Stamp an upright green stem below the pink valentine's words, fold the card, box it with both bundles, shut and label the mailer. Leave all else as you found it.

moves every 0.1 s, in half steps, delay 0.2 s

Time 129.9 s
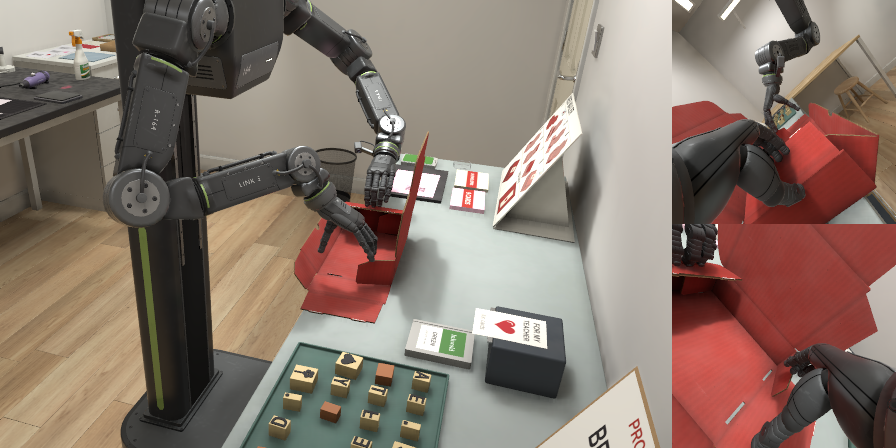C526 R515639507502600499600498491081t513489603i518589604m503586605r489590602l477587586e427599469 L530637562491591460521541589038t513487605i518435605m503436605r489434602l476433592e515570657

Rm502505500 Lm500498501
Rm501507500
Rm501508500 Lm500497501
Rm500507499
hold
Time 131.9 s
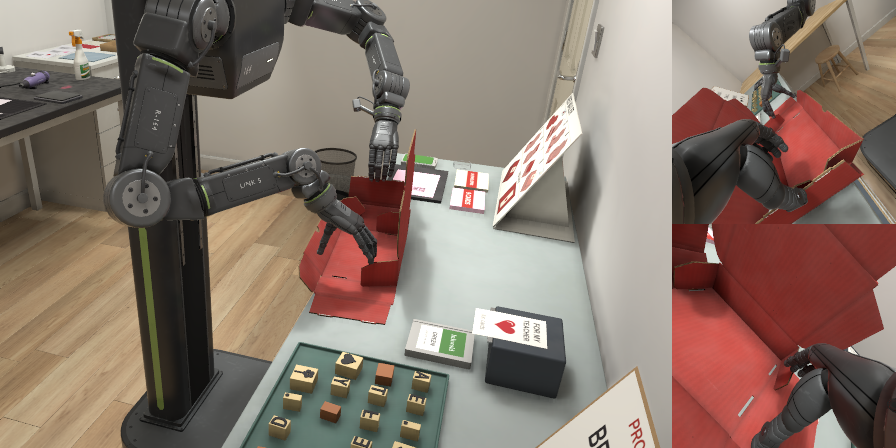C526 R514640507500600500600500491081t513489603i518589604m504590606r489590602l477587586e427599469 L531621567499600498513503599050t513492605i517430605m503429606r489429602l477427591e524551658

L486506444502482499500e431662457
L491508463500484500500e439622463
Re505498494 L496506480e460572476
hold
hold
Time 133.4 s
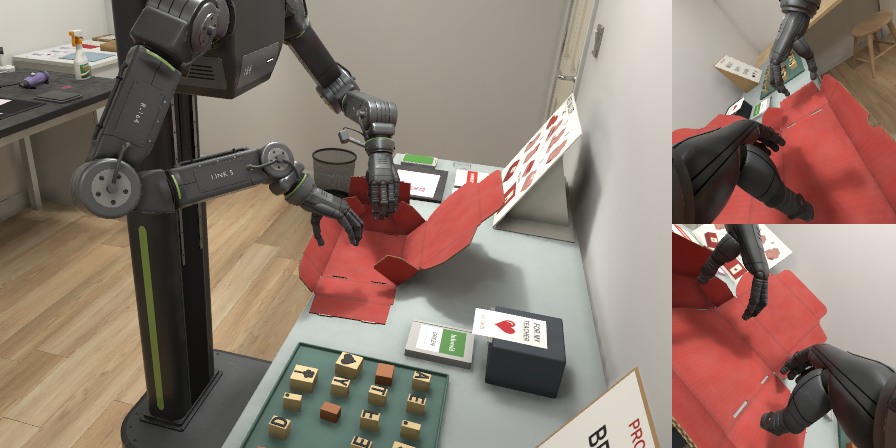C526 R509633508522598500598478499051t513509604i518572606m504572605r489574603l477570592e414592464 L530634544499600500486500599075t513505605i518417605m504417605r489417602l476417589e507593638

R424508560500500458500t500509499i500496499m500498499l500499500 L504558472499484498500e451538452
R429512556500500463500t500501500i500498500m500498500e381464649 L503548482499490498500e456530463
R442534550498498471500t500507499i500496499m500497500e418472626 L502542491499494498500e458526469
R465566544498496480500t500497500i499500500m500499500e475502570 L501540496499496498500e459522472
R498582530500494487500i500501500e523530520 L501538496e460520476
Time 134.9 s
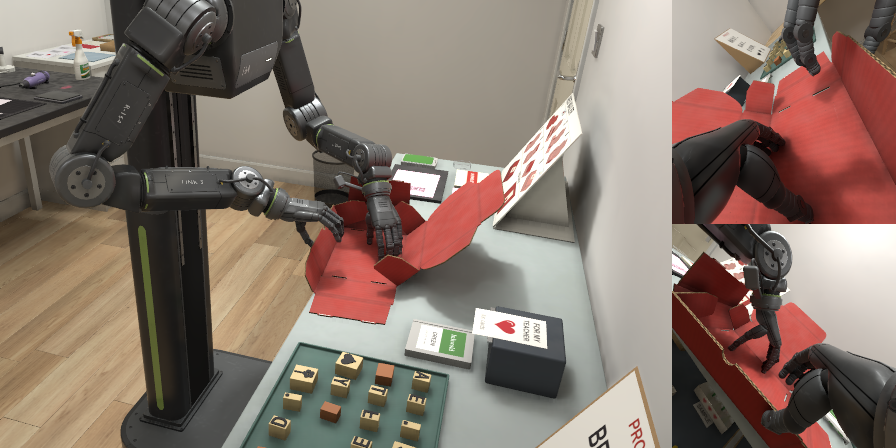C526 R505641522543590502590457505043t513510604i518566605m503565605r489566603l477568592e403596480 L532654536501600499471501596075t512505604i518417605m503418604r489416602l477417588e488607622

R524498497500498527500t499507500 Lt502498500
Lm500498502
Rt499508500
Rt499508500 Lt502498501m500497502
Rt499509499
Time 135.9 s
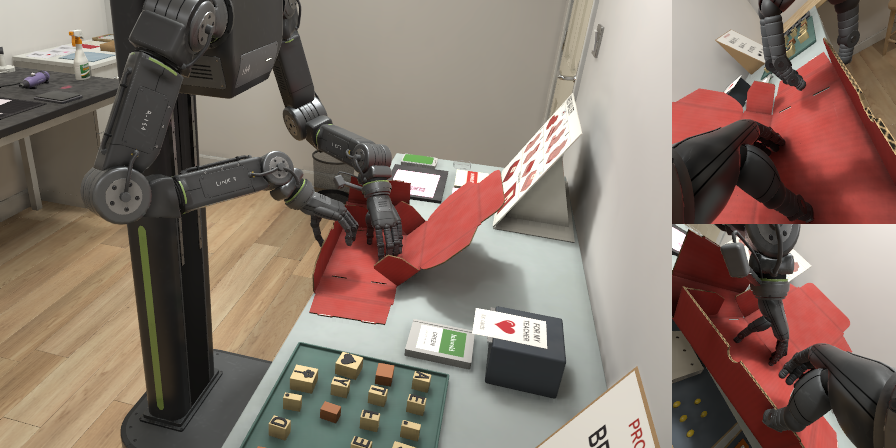C526 R509641521520598502598480508041t512512605i518566605m503565605r489566603l477568592e418599473 L532654536501600498471502596075t512505605i518417605m504417605r489416602l477417588e488607623

R508506500500500506500t500493500i500512500m500512500r500512500l500509499
R508512500499500511500t500485500i500516500m500516500r500515499l500511497
R508514498500500513500t500480498i500516499m500517500r500516499l500511495
R508516498500500513500t500483497l500510495
R508516498500500513500t499489496r500506500 Lt503498500m500496501
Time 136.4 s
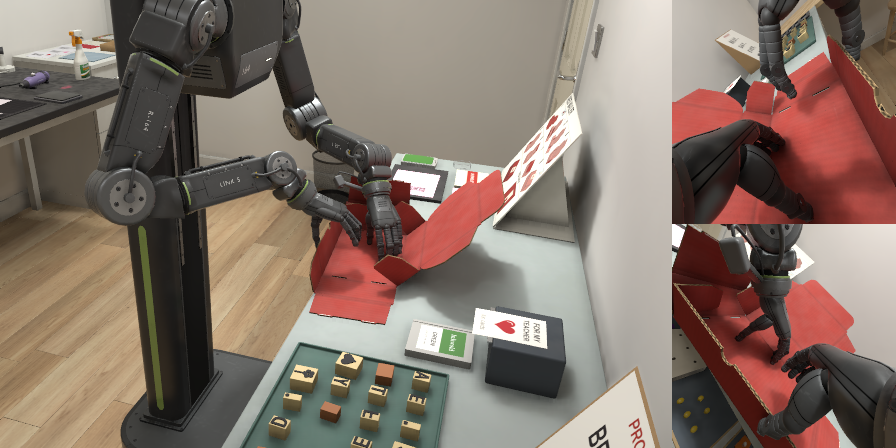C526 R509642521517599501598483508069t513499605i518581606m503580605r489580602l477579590e419599473 L532654536501600498471502596075t512504605i518417605m503417605r489416602l477417588e488607622

R508516498500500513500
R507516496498500515500t498500499
R505516496500500513500t499503501l500500501
R505518496499500511500t499507503
R506518498t499509503
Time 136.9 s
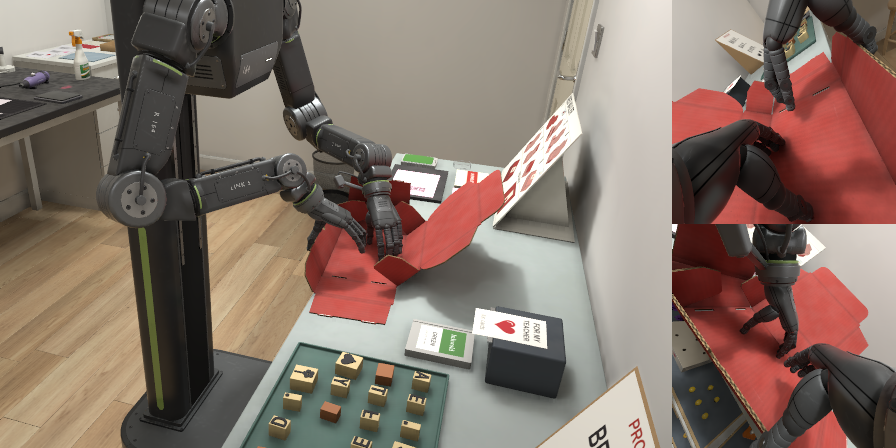C526 R510645521507600500599493508081t513484600i518588605m503589605r489589602l477587586e423601473 L532654536501600498471502596075t513504604i518417605m504417605r489416602l477417588e488607622

R506522498499500504500t499511504l500501500 Lm499497501
R506522498499500504500t499510503
R506520498t499509502
R506520498501500504500
R506520498501500504500t499503500
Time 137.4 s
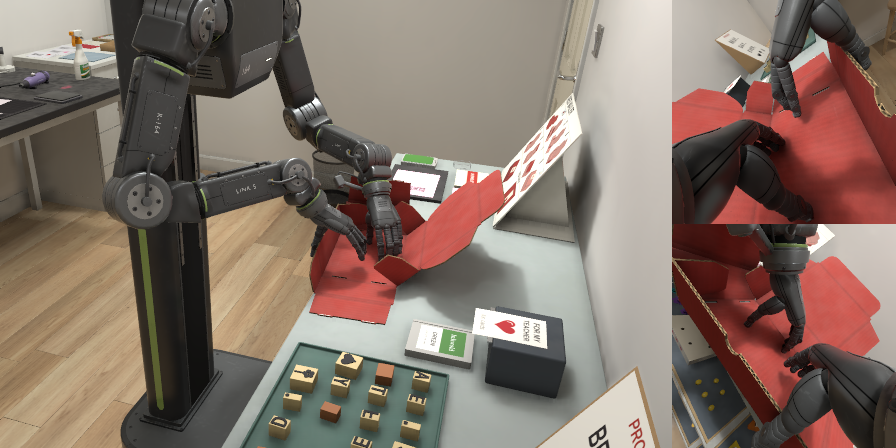C526 R510649521502600500600498508081t513492604i518588605m503589605r489589602l477587586e426601474 L532654536501600498471502596075t512504604i518417605m504417605r489416602l477417588e488607622

R506522498501500504500t499500500
R504524499t499499499
R504528499
R502528499
R502524499t500501501 Lt503499501
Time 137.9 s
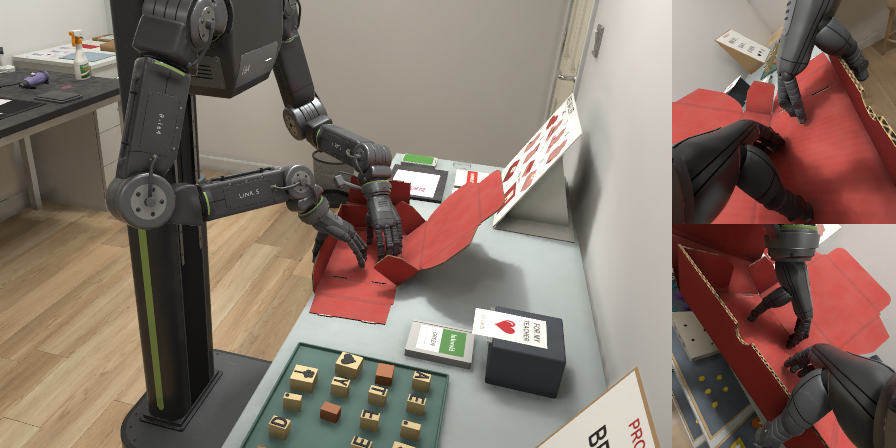C526 R511652521500600500600500508081t512494603i518588605m503589605r489589602l477587586e427602474 L532654537501600498471502596075t512504604i518417605m503417605r489416602l477417588e488606622

hold
hold
hold
Rt500501500m501499501
R503516497 Lt504500500
Rt501500500
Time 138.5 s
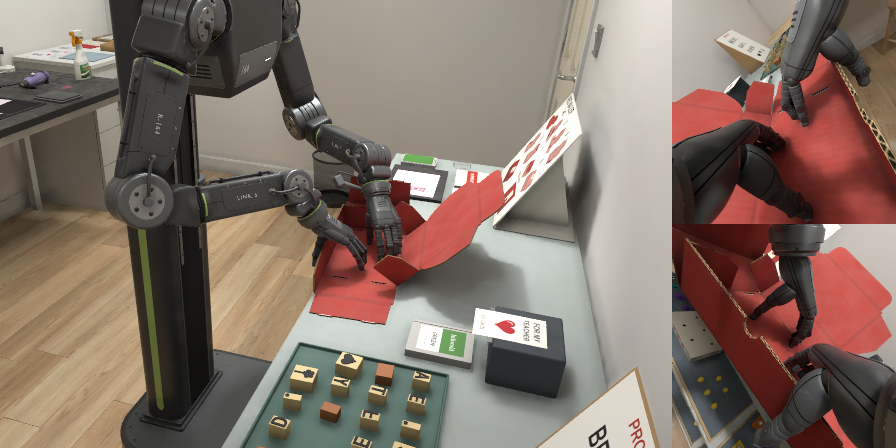C526 R511654521502600500600498508081t513494604i518588605m503589605r489589602l477587586e426602475 L532654536501600498471502596074t512504605i518417605m503417605r489416602l477417588e488606622

Lt504500499
hold
Rt500501500 Lm500497501
Rm501499502 Lt504500500
Rt499501500 L500512500t503495500i500502500m500500501r500502500
Rt499501500 L500478500t501489500i500508500m500508500r500508500l500504502e486506489
L500434500t500485501i500512500m500512500r500512500l500508503e488506489
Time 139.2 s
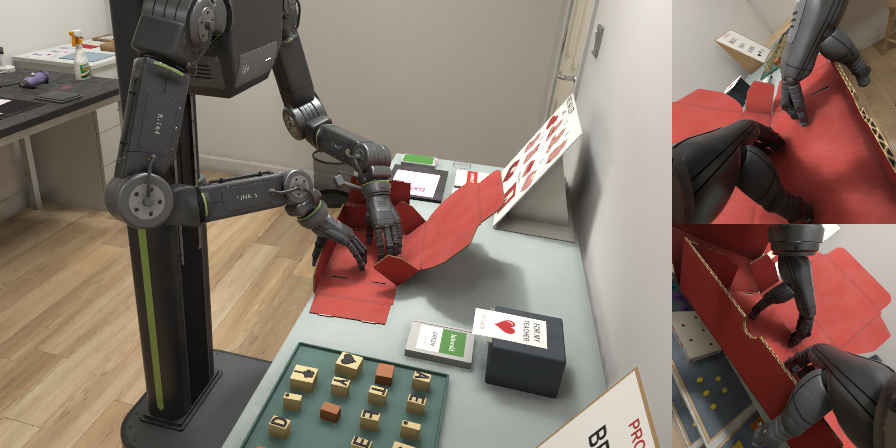C526 R511654521502600500600498508081t514494603i518588605m503589605r489589602l477587586e426602475 L532654537502600498471502596075t512504604i518417605m503416605r489416602l477417588e488606622

L501394510501506502500t499487501i500512500r500512500l500509503e503498503
L495376526500514500500t499495500i500506500m500511500r500506500l500509502e530484531
Rt499501500m500500501 L491376546496524501500t500498500i500505500m500505500r500505500l500507501e546472557
L487382562494534500500t500498500m500505500r500504500l500505500
Rm500501501 L488396581490538501500t501487498i500508499e544452595
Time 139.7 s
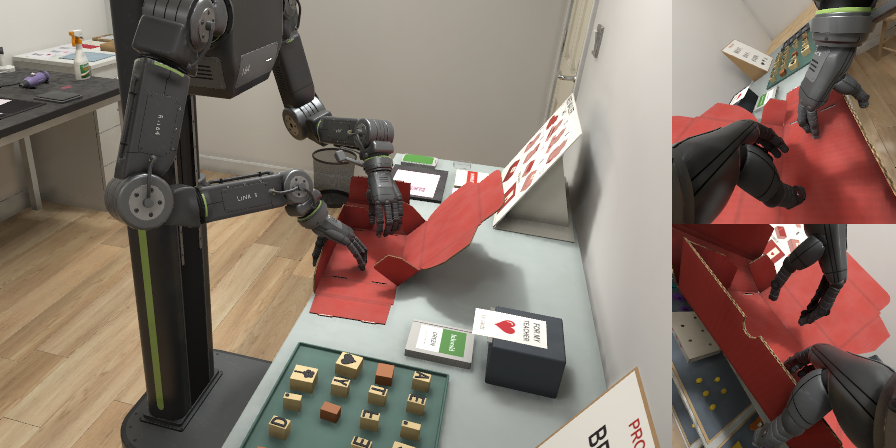C526 R511654521503600500600497508081t514494603i518588605m504588605r489589602l477587586e426602475 L531638539501600499475501597045t513489605i517431605m503431605r489430602l477428592e488606623

L488412595488538501500t499500500i500501500e532442611
L498440613482534501500t500502500
Rt499501500 L508468627474528503500
L514490633470524503500
Rm500502501 L518500632466522504500
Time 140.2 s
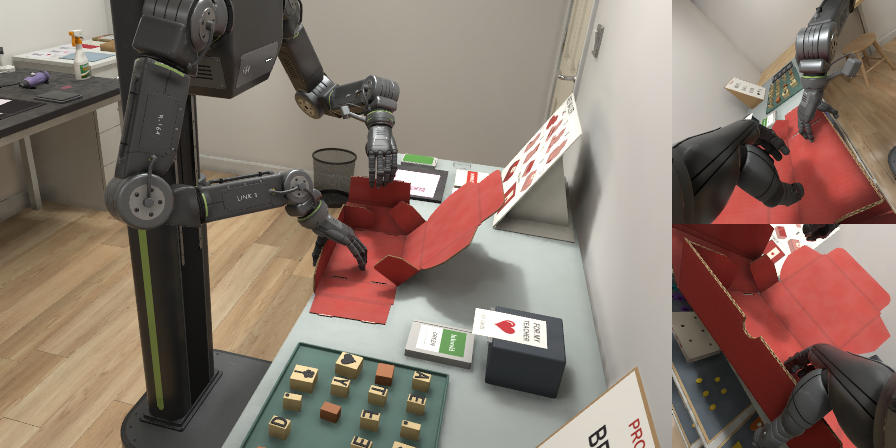C526 R511654521503600500600497508081t513494603i518588605m504588605r489589602l477587586e426602475 L529619557501599489499511599039t513486604i517435605m503434605r489434602l477432592e495597643

L518514611462518505500
L519528586460512505500
L517546560458508506500
L514558540458504506500
L508566519464502504500
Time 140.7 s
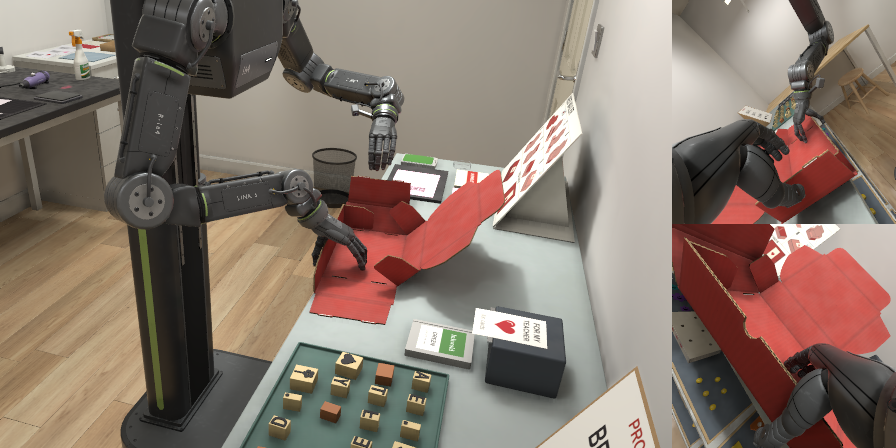C526 R511654521503600500600497508081t513494603i518588605m503588605r489589602l477587586e426602475 L531621580495593464512536592040t513487604i517434605m503434605r489434602l477432592e485585664

L502566501474500503500
L497548476486500502500
L493524456
Rm500503502 L491504440
L489494434502500499500e505518476
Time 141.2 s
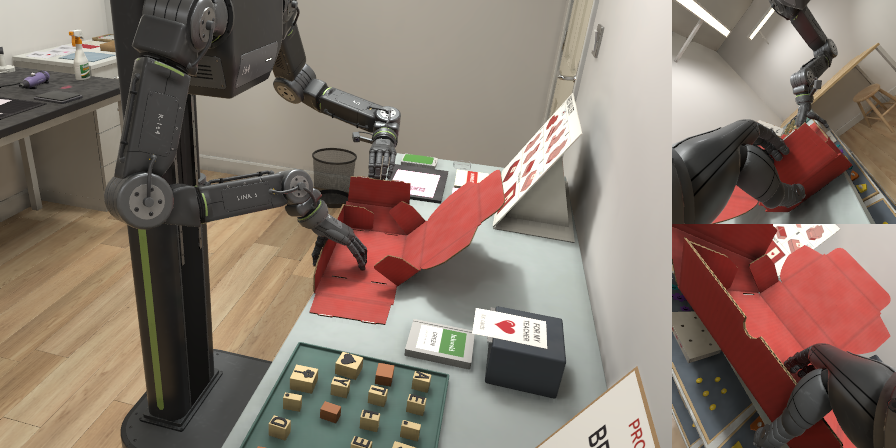C526 R511654521503600500600497508081t513494603i518588605m503588605r489589602l477587586e426602475 L532632581492583445512555582040t513487604i517434605m503434605r489434602l477432592e479591659

Rm500503501 L490494436504500501500e505518476
L491500442506500500500
L493506446510500499500
L493512448514500498500
L495518456516500497500
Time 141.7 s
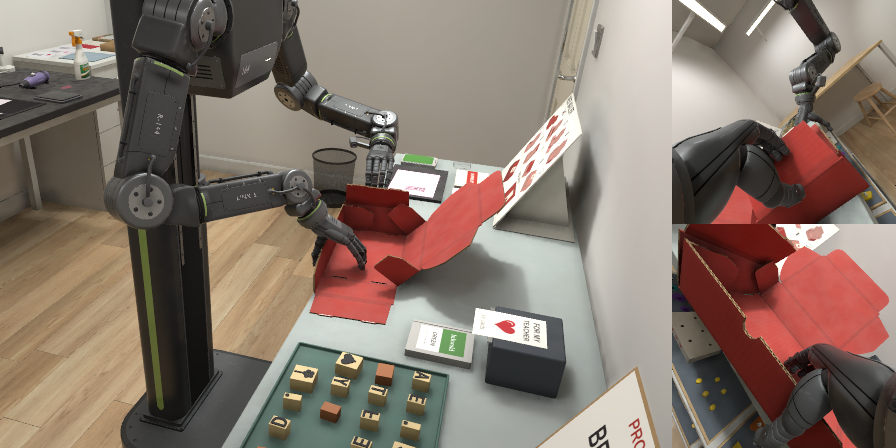C526 R511654521503600500600497508081t513494603i518588605m503588606r489589602l477587586e426602475 L529632569492585448512553584040t513487604i517435605m503434605r489434602l477432592e480595653

L496526464518500497500
Rm500503500 L499530475516500497500
L499532484514500498500
L501524489
hold
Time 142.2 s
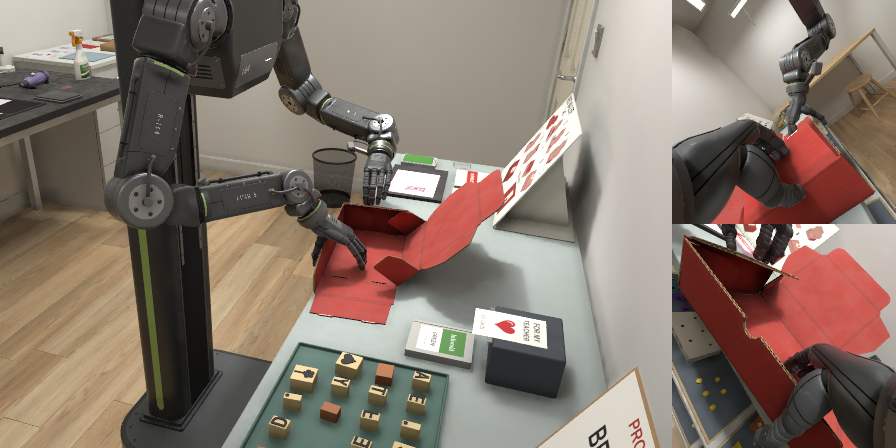C526 R511654521503600500600497508081t513494603i518588605m503589605r489589602l477587586e426602475 L528636562493590457513543589040t513487604i517435605m503434605r489434602l477432592e483597650

Rt500501501 Li501498500
L503508497
hold
Rm501502500 Lt500499500
Rm501502501 Li500499500m500501501
hold
Lm500502501
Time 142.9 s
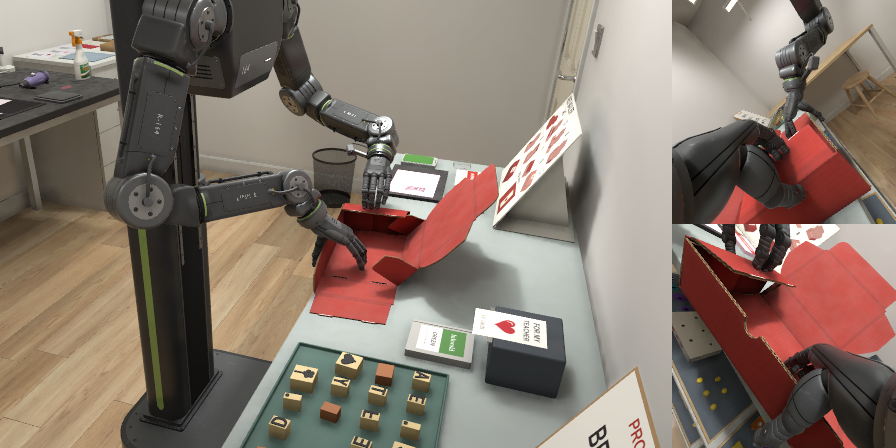C526 R511654521503600500600497508081t513494604i518588605m503589605r489589602l477587586e426602475 L528638561494591459514541590042t513488604i518433605m503434605r489434602l477432592e484597649

Lt500498500i499500500
Li499501500
Li500501500
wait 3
Rm501501501
hold
Lt499497500
hold
Lm500502501
Rt501500500
hold
Lm500503501
hold
Rt499501500 Lt500497500
Lm500503501
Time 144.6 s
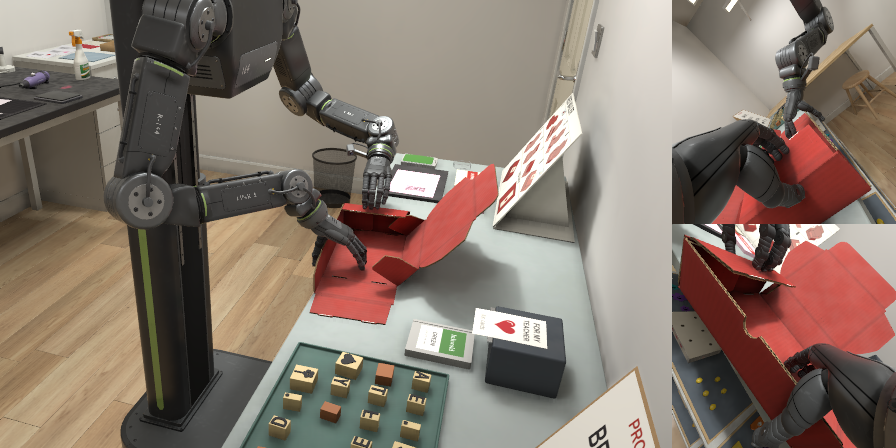C526 R511654521503600500600497508081t514493603i518588605m503589605r489589602l477587586e426602475 L528638561494591459513541590041t512487604i518434605m503434605r489434602l477432592e484597649

hold
Rt499501500
hold
hold
Rt499501501
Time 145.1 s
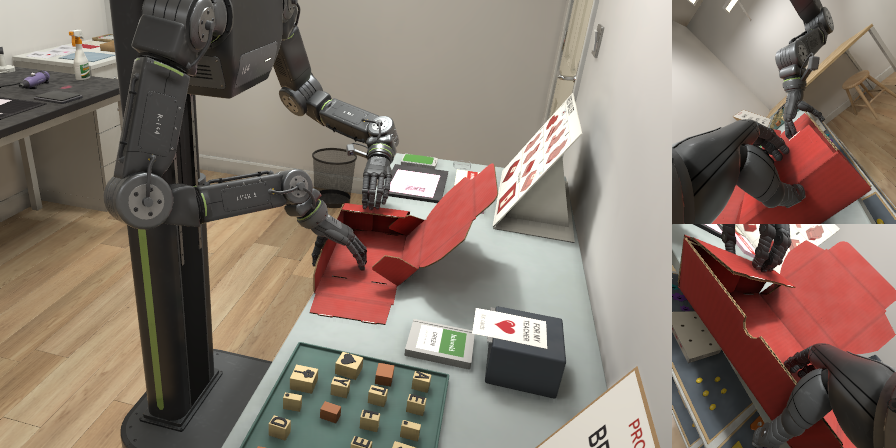C526 R511654521503600500600497508081t514494603i518588605m503589605r489589602l477587586e426602475 L528638561494591459513541590041t513487605i518434605m503434606r489434602l477432592e484597649

hold
Lt500496500
Rt499502500
Lm500503500
Rm501500501
hold
hold
Lm500503500
hold
Lm500503499
hold
Rt500501500
hold
hold
Lm500504500
Lt500497499
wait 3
Lm500505501
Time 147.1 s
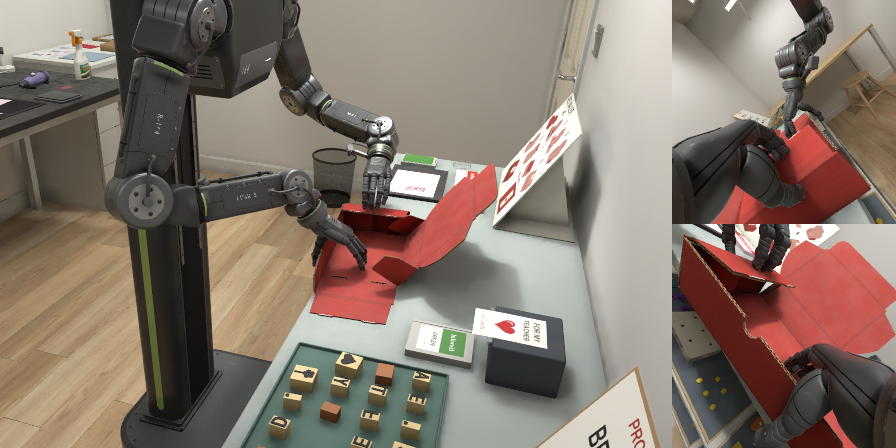C526 R511654521503600500600497508081t513494603i518588605m503589605r489589602l477587586e426602475 L528638561494591459514541590041t513487604i518434605m503434605r489434602l477432592e484597649

hold
Lt500496500
hold
hold
Rt500501501 Lm500504500
hold
hold
Lm500504499
hold
hold
Rt500501500
hold
Rm501500501
Lt500496500
Lm500505500
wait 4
Rm501500501
hold
Lt501495500
hold
L502508499
Rt499502500 L501512498
R501518498501500502500 Lm500506500
R501520498500500494500 Lt500496500
R501524498500500487500
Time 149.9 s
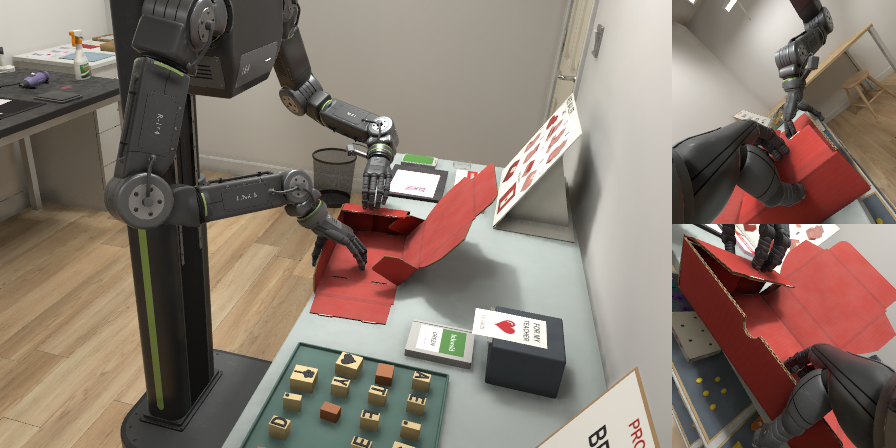C526 R511654521503600500600497508081t513493603i518588605m503589605r489589602l477587586e426602475 L528638561494591459514541590040t513487605i518434605m503434605r489434602l477432592e484597649

R499524498501500483500
R499524498503500480500
R499524498503500480500
R500522500503500480500e475498514
R500522500503500482500t500498501m500501501e476498517 Lm500507499
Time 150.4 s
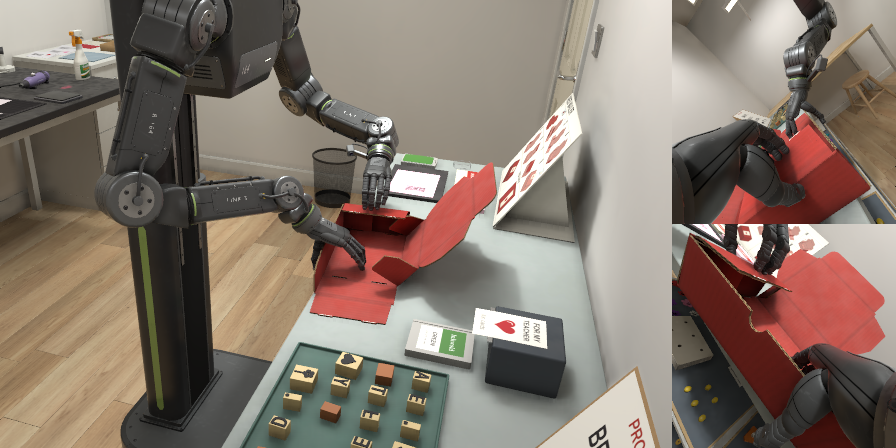C526 R511655521515599500599485507081t513494603i518588605m504588605r489589602l477587586e421602477 L528638561494591459514541590040t513487605i518434605m503433605r489434602l477432592e484597649

R500518500502498487500t500496501e482500516
Re490500509
Rt500498500 L502510499t500496499
R500510500501500502500m500498501
Rm500497501 Lm500508499
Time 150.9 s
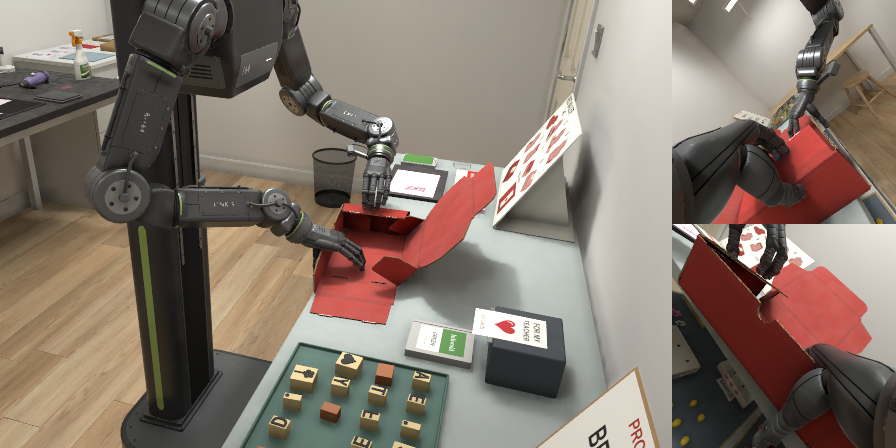C526 R511657521528596502596472507081t512491604i518588605m504591605r489589602l477587586e415601480 L528638561494591459514541590040t513487605i518434605m503433605r489434602l477432592e484597649

hold
Lt500498500
R502502499m500495500
R500482500
R498458501m499494501 Lt500499500
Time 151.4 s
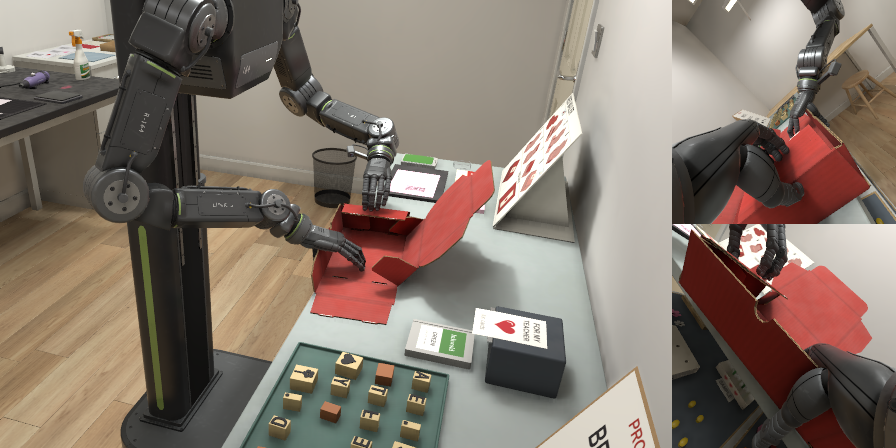C526 R511658521529596502595471507081t512490603i518589604m504592605r489589602l477587586e415601481 L528639561494591459514541590038t513485604i518434605m503435605r489434602l477432592e484597649

R492430502500500506500t501500500m499497501 Lm500506500
R487410500498500509500m500501500
R486392494498500515500e518482449 L500506500m500505500
R495384483500502521500 Lt500500501
R527406463500508527500t499500500m500501500 Lm500504500
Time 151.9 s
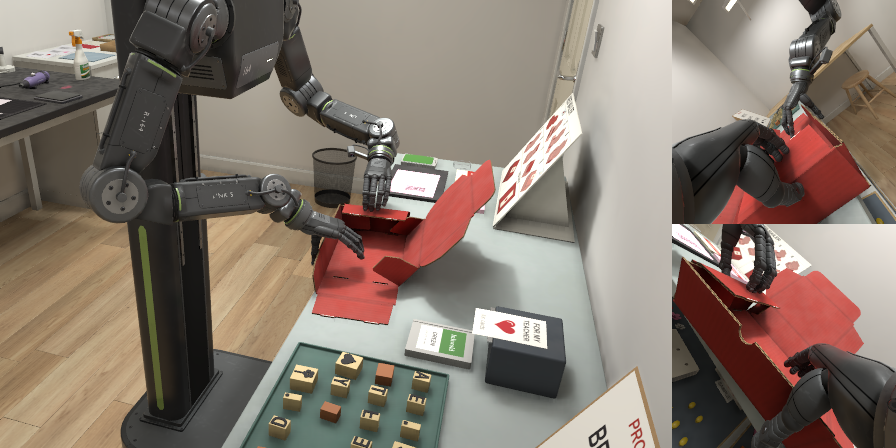C526 R510648521526597502596474507081t513490603i518588605m503586606r489589602l477587586e415600477 L528639561494591459514541590038t513486604i518434605m504436605r489434602l477432592e484597649

R565436444500514529500
R596464428500518527500
R605484426501520525500 Lt500500499m500503500
R590508436501518518500
R564528454501512512500
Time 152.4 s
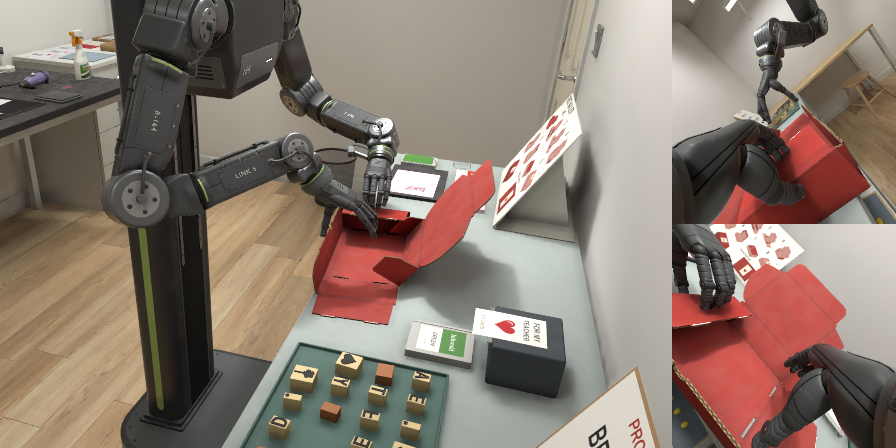C526 R517632513509600500600491501081t513490603i518588605m503588605r489589602l477587586e429600469 L528639561494591459514541590039t513487605i518434605m504436605r489434602l477432592e484598649

R524536476500508506500 Lm499502500
R491532492
R466524504 Lm499502501
R457520508 Lm499502501
R453524510
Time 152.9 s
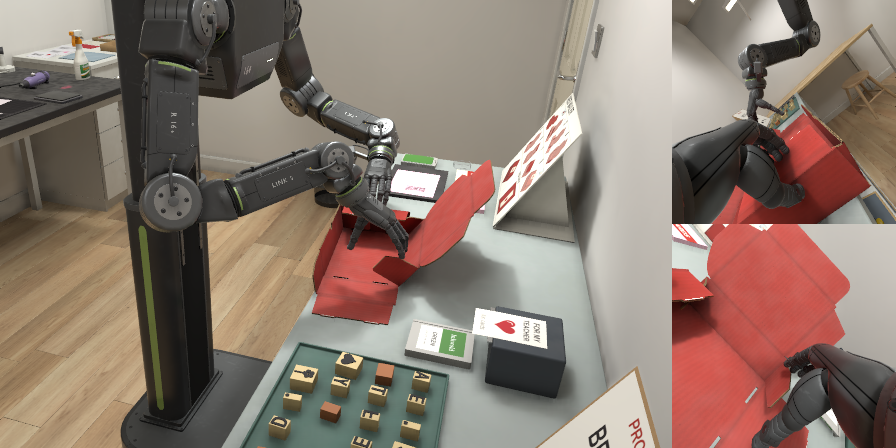C526 R528636504500600500600500492081t513490603i518588605m503589605r489589602l477587586e439601470 L528639561494591459514541590039t513487604i518434605m504435604r489434602l477432592e484598649

R459528508m501496501 Lm499501501
R473524506m501496501
Rm501496501
Rm501495502
Lm500500501
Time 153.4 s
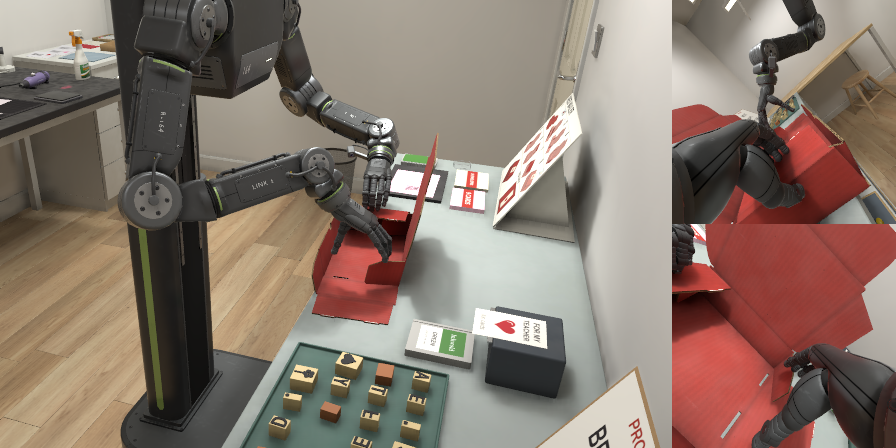C526 R521639505502600499600498491081t512490603i518588605m503591604r489589602l477587586e431601470 L528639561494591459514541590039t513487604i518434605m503435605r489434602l477432592e484597649

Rm502495502
Rm502495502
Lm500499501
Rm501496502
Lm501498501
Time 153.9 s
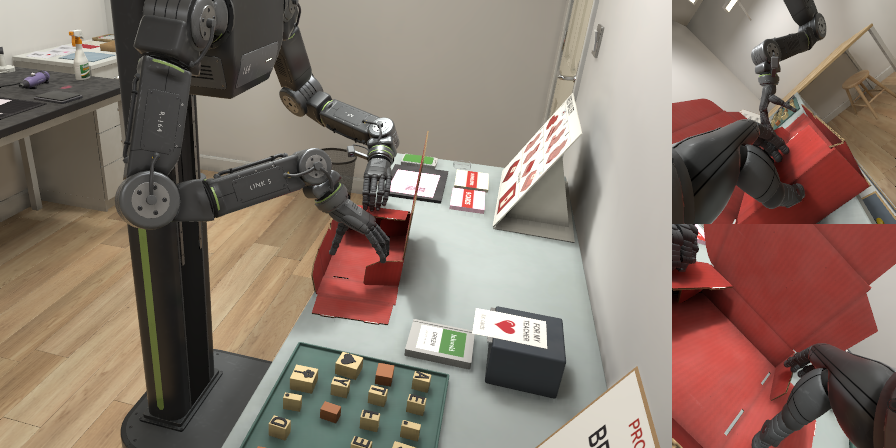C526 R520639506502600499600498491081t512490603i518588605m504589604r489589602l477587586e431601470 L528639561494591459513541590039t513487604i518434605m503436605r489434602l477432592e484597649

Rm500497502
Lm500497502
Rm500497502 Lm500497502
R498510499m500498502
Lm500496502
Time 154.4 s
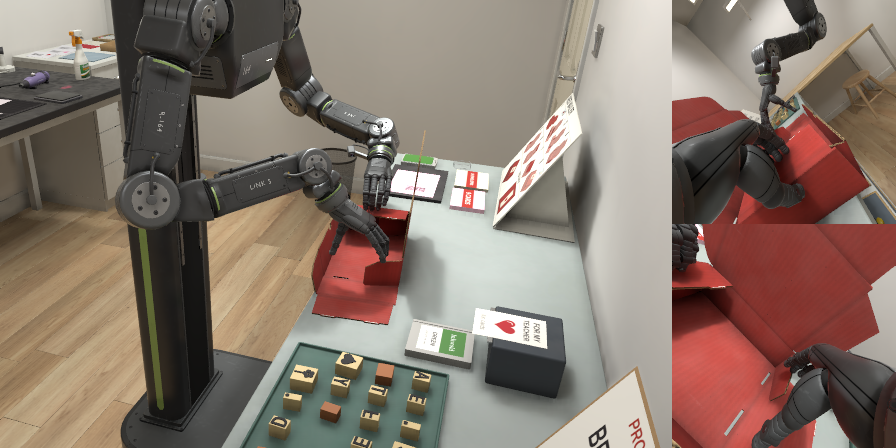C526 R520639506502600499600498491081t512490603i518588605m504588605r489589602l477587586e431601470 L528639561494591459513541590039t513487604i518434605m504436604r489434602l477432592e484597649

hold
hold
L501516496506500500500m500495502
Rm501498501 L505528494514500498500m500495503
L507538496524500497500
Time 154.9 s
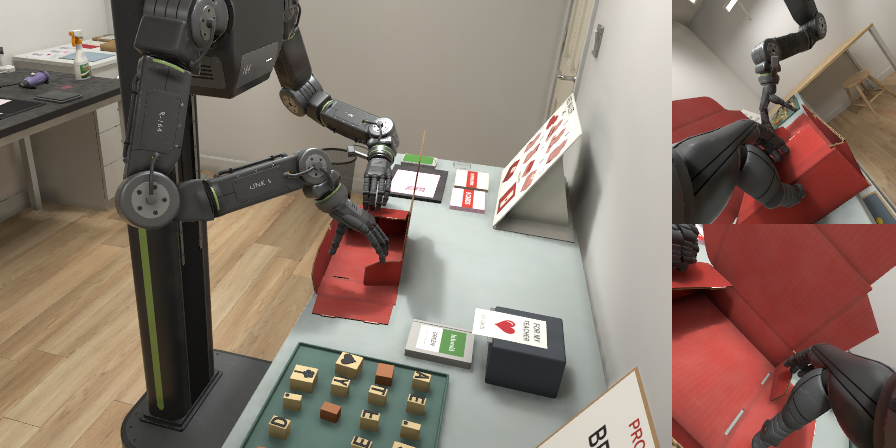C526 R520639506502600499600498491081t512490603i518588605m503588606r489589602l477587586e431601470 L528639561494591459513541590039t513487604i518434605m503436604r489434602l477432592e484597649

L508542498534500494500
L511538495538502495500
L512538492542506494500
L516544489544508493500i499504500m499504502
L520542484544510493500m499506501
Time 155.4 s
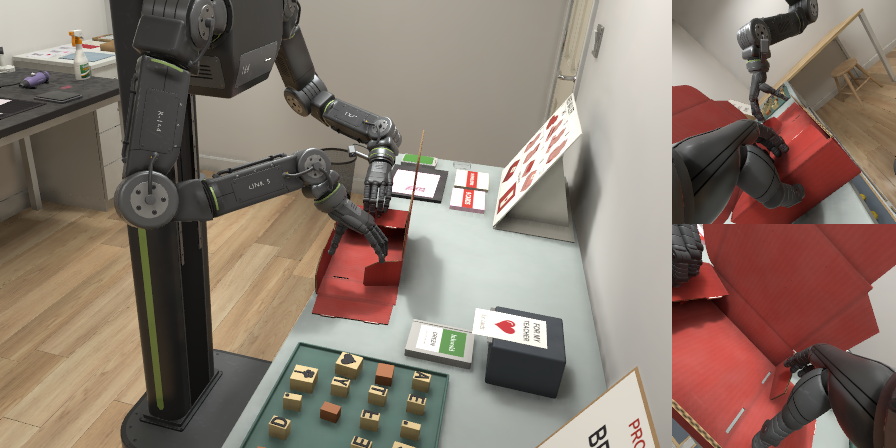C526 R520639506502600499600498491081t512490603i518588605m504589606r489589602l477587586e431600470 L529642561497596474515526595045t513487604i518431605m504428606r489434602l477432592e487597648

Rm500501500 L517522487534508494500i499503500m499505500
Rm500503500 L508510491522506496500i500503500
Lm500503499
Rm501504500 Li500502501m500503499
Rm501504500 Lm500502498
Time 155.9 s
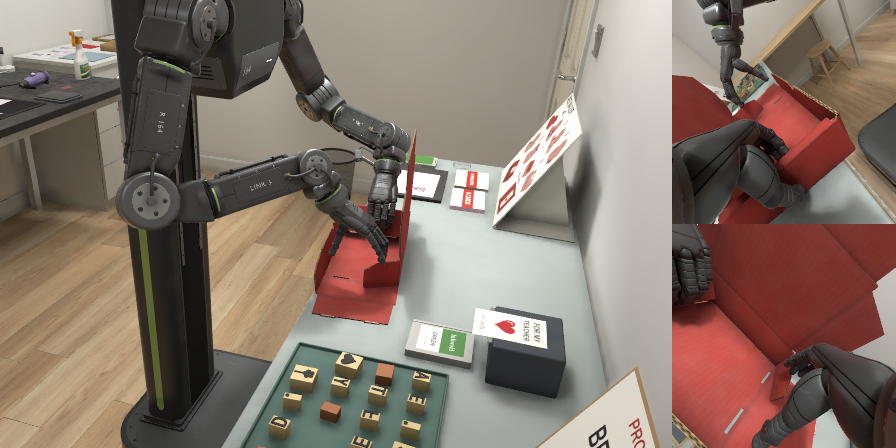C526 R520640505501600499600499491081t512490603i518588605m503585606r489589602l477587586e431601470 L532649559499600498521503598041t513487604i517435605m503433607r489434602l477432592e495598641

Rm501505500
Lt500499501i500501500m501502499
Rt500503501i500497501m500498500r500497500l500499501 L501502502t500492500i500507499m501504499r500503500l500504500
Rt500508501i500491501m500491500r500491500l500494503 L501504504502500499500t500491499m500503499r500508500l500509500
Rt500511501i500488501m500488500r500488500l500492504 L502504506504502499500t500491499r500508500
Rt500511500i500490499r500489500l500491504 L500504506t500491499i500507499m500503500r500506500l500506500
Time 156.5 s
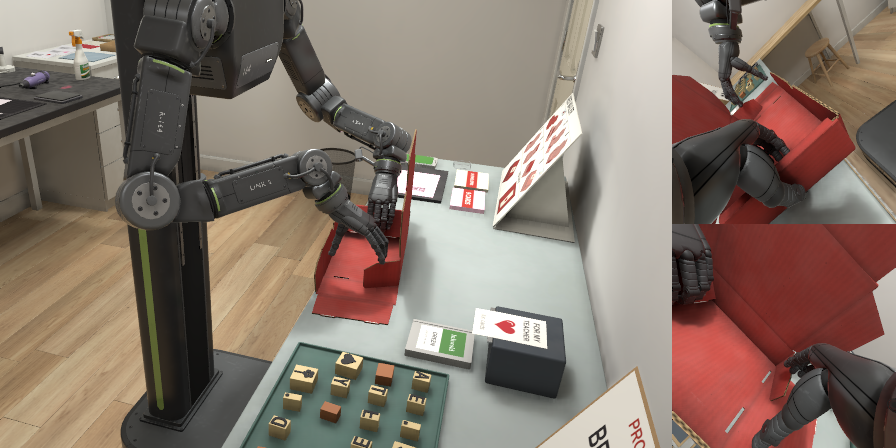C526 R520640505501600499600499491081t513491604i518587605m504586605r489588602l477587586e431601470 L532649559499600498521502598038t513487605i517436606m503436605r489435602l477433592e496598640

R495500506t500506501i500501500m500497501r500496500l500497501 L500504506504502499500t500490499i500508499m500503500r500502500
R491478528501500498500t501521499i500492500m500492500r500497500l500498501e502502506 L498504507506502498500t500490498i500508498m500504500r500502499l500502500
R489458555504498491500t502536493i500482499m500486499e500510521 L498504507506502498500t500489497i500509498m500504499r500503499l500503500
R488458589503498482500t503541487i500476497m500485498e493520546 L498504507506504498500t500488497i500509498m500504499r500502500
R487474612505498476500t499485501i500505500m500500501r500498500e483530570 Lt500489497i500509498l501502500
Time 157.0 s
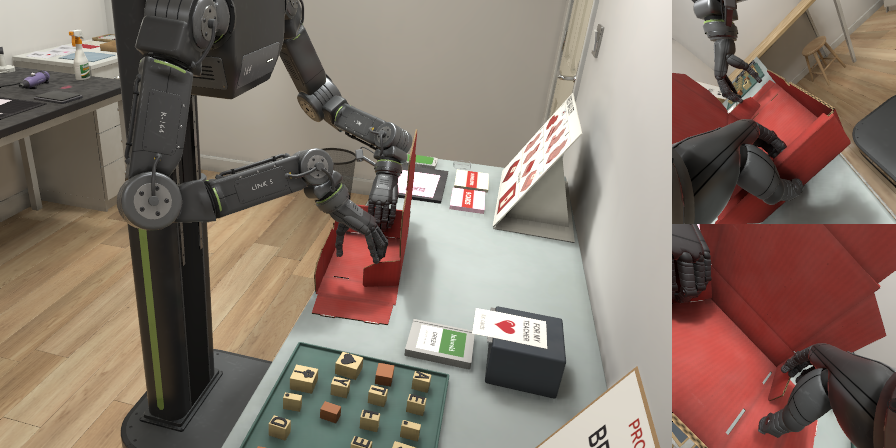C526 R520639507501600500600499492056t513508606i517575606m504578605r489575602l477575592e431601470 L533650561500600501522499597027t513481604i518441605m503440605r489442602l476442592e496598640

R484488625504498472500t498469505i500515501m500507502r500499500e475530584 L500502506t501489498i499509498m500503500r500501500l501502500
R482494632506498471500r500501500e471528592 L500502506t501490498i499509498m500503500r500502500
R483496634506498471500m500503500r500501500e469522594 L499500504496502501500t501489498i499510498m500503500l500502500
R483496634506498471500e472516596 L499500504494502502500t501488496i500512497m500505499r500502500l500502500
R483496634506498471500e474512595 L499500504490500503500t501486495i500514496m500506498r500502499l500503500
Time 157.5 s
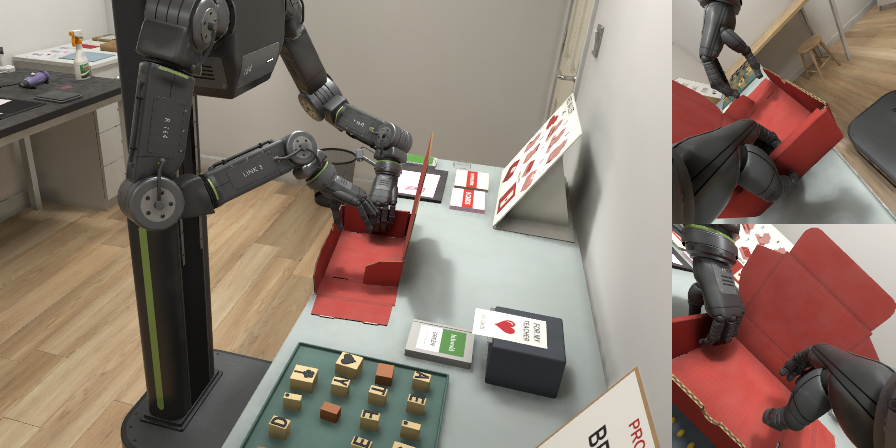C526 R518634528517599503598484493051t512509605i518572606m504573606r489573602l477576592e427606484 L533650562501600504524496597016t513473603i517445605m503445604r489445602l477446592e497598640

R484502630504498472500e476506590 L499500502490500501500t501484494i500515495m501506498r500503499l500503500
R485522615505498474500e481502576 L499498502490500501500t501484494m501506498
R487540591505498480500e488500558 L498498501490500501500t502483494i499514495
R490536557502498487500 Lm500505498l500501500
L499498498496500501500t501489497i499510497m500504499l500501500
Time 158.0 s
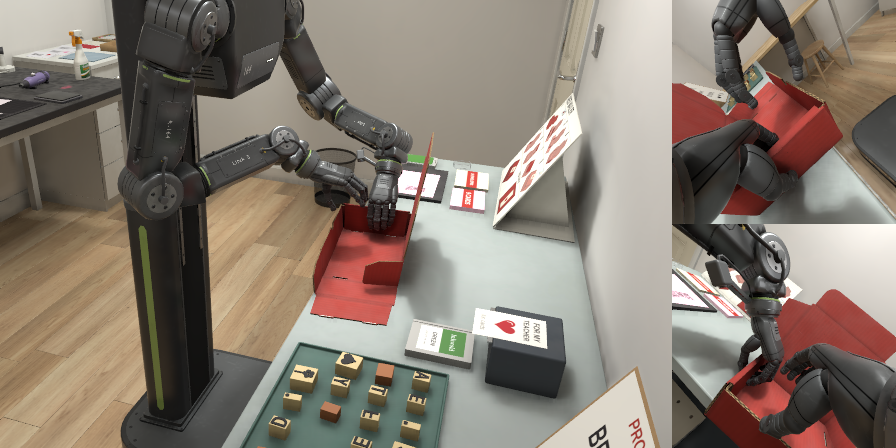C526 R515634555536593506593465492056t512505605i518574606m504573605r489574602l477576592e422608503 L533650562500600498525502597010t513470602i518448605m504448604r489448601l477450592e496597642

R496508507501500498500 Lt500495499i499507498m500503500
Lt500499500i499505499m500502500r500499501l500501500
Lt500501500i500504499m500501499
Lt500502500i500502499m500500499
Lt500502501i500501500
